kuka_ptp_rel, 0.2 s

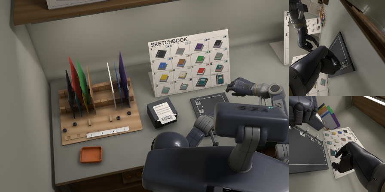R joints 4 52 -19 43 78 -64 -96, 668 8 97, 38 41 -83, 3 89 46, 9, tips 15 30 124, 15 64 126, 6 44 74, -10 40 66, -21 39 60. L joints 27 11 -52 107 2 -69 -34, 490 84 40, 38 32 -87, -62 79 2, 0, tips 15 -38 124, 16 -54 125, 6 -44 67, -10 -41 59, -21 -41 54. Torso joints 568. Base. Camera -486 124 1422, 61 18 -77, 23 -97 -4

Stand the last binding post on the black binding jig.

R: PTP_REL {A1 -0.06, A2 0.12, A3 0.03, A4 -0.30, A5 0.06, A6 0.03, A7 -0.14}
L: PTP_REL {A1 1.98, A2 -4.95, A3 0.18, A4 1.47, A5 -1.88, A6 5.26, A7 -3.33}
L: SET_thumb({thumb_x -0.1, thumb_y -1.0, thumb_z 0.0})
L: SET_index({index_x 0.0, index_y 1.0, index_z 0.0})
L: SET_middle({middle_x 0.0, middle_y 0.0, middle_z -1.1})
L: SET_ring({ring_x 0.0, ring_y -1.0, ring_z -1.8})
L: SET_little({little_x -0.6, little_y 0.1, little_z -0.9})
